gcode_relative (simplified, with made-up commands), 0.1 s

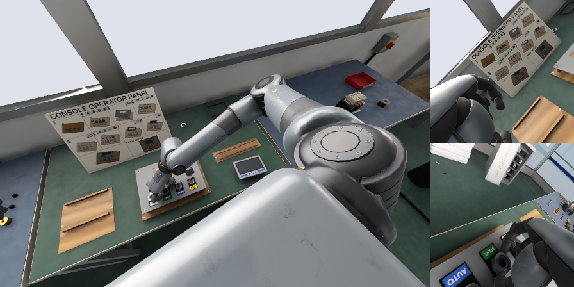R 379 38 56, 0 2 -100, -21 98 1, 19, tips 15 22 108, 26 71 109, 6 44 66, -13 42 58. L 420 393 291, 0 0 -100, -91 42 0, 19, tips 18 -21 108, 26 -70 109, 6 -44 75, -13 -40 67. Base. Head -33 57. Camera 109 -38 716, 45 -29 -84, -54 -84 0

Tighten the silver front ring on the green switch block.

T1 G91 G1 X-0.4 Y0.1 Z0.1 A0.1 B0.1 C9.5 S18.9
T1 M100 (middle) 0.0 0.0 2.1
T1 M100 (ring) 0.0 0.0 2.1
T2 G91 G1 X-0.6 Y0.4 Z-0.1 A0.0 B0.0 C0.0 S19.5
